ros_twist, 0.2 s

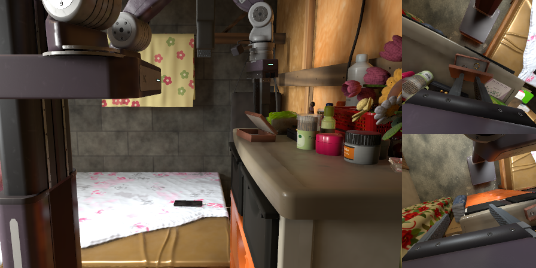R 284 -276 1213, 0 0 -100, 0 100 0, 110. L 451 85 1076, 3 1 -100, -23 97 0, 29. Camera 276 -770 1150, 0 99 -16, 100 0 0

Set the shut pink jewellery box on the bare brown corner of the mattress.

right_twist: {linear: {x: 0.000, y: 0.000, z: 0.000}, angular: {x: 0.00, y: 0.00, z: 0.00}}
right_gripper: {position: 0.110}
left_twist: {linear: {x: -0.041, y: -0.010, z: -0.063}, angular: {x: -0.03, y: 0.12, z: 0.00}}
left_gripper: {position: 0.029}
